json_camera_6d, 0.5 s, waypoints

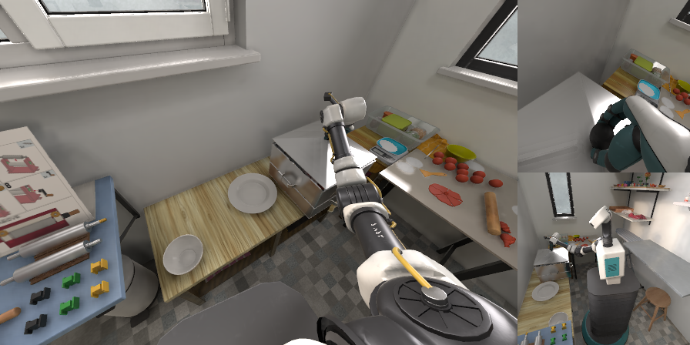R 323 -172 788, -26 48 84, 72 -48 50, 26, tips 14 21 124, 24 66 125, 6 57 126, -10 43 55, -22 42 51. Base. Head -22 42. Camera 1357, 4 -67 -74
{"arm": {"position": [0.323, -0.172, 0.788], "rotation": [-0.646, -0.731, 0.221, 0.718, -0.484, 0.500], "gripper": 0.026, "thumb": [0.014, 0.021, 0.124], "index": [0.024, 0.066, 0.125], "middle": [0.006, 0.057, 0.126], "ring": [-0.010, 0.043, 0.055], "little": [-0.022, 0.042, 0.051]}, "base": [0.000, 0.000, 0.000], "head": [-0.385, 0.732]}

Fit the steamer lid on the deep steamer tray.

{"arm": {"position": [0.322, -0.162, 0.799], "rotation": [-0.634, -0.739, 0.230, 0.730, -0.473, 0.493], "gripper": 0.011, "thumb": [0.016, 0.033, 0.122], "index": [0.023, 0.058, 0.124], "middle": [0.006, 0.053, 0.124], "ring": [-0.010, 0.042, 0.056], "little": [-0.022, 0.042, 0.051]}, "base": [0.000, 0.000, 0.000], "head": [-0.384, 0.732]}
